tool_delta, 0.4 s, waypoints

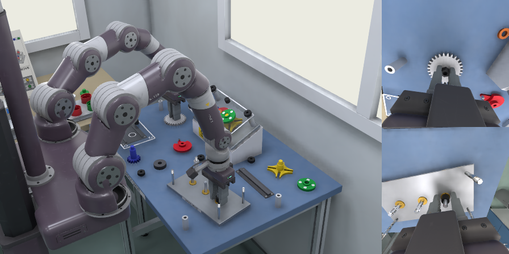R 41 967 1112, 0 100 0, 64 0 -77, 29. L -107 975 1618, 1 100 0, 60 0 -80, 19. Base. Camera 998, -2 54 84, 100 4 0

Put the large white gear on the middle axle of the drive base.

R500500491 L500500490500500500481
